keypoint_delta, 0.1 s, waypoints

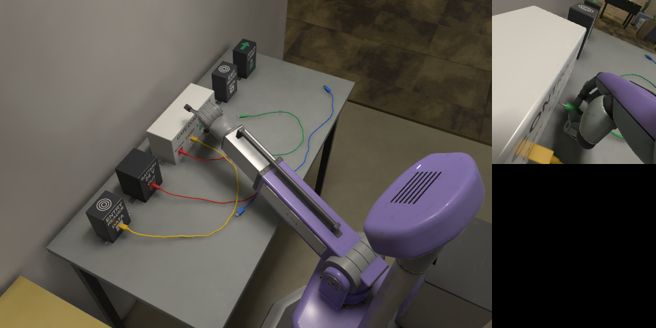R -134 1124 1124, -33 94 9, 49 8 87, 0, tips 18 37 104, 20 57 103, 7 32 70, -8 29 64, -17 31 56. Base. Camera 1156, 0 76 65, 100 0 0

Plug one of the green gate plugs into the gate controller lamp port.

R488500506498499496503500504t501507495i501494496m500500500r500500500l501500501 B500500500
